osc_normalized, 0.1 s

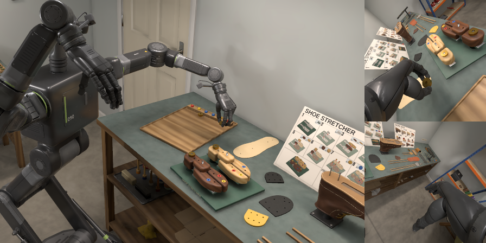R 421 -304 579, 0 0 -100, 100 0 0, 96, tips 15 -12 123, 21 106 124, 4 106 125, -13 107 122, -28 104 102. L 496 507 150, 0 0 -100, -85 53 0, 21, tips 15 -28 124, 24 -64 126, 6 -65 125, -10 -43 56, -22 -42 51. Base. Camera 1010 -1066 1022, -37 80 -47, 90 44 6

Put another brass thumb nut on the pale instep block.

[0.000, 0.000, 0.000, 0.000, 0.000, 0.000, -1.00, 0.000, 0.000, 0.000, 0.000, 0.000, 0.000, 0.000, 0.000, 0.000, 0.000, 0.000, 0.000, 0.000, 0.000, 0.000, 0.000, 0.000, 0.000, 0.000, 0.000, 0.000, 0.87, 0.000, 0.000, 0.000, 0.000, 0.000, 0.000, 0.000, 0.000, 0.000, 0.000, 0.000, 0.000, 0.000, 0.000, 0.000, -0.007, 0.044, -0.083]
